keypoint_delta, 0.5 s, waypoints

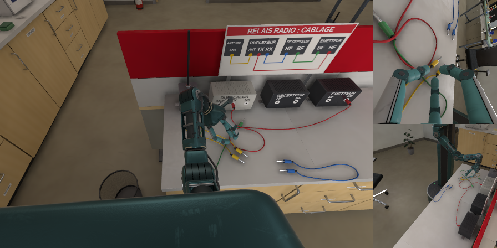R 177 597 398, 63 64 -45, -24 -38 -89, 24, tips 0 -21 153, 17 10 152, -17 10 153. Base. Head 86 52. Camera 653, 0 79 61, 100 0 0

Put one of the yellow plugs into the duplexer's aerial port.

R544516466488513507487511498t500500501i500500500m500500500 B500500500 E499500
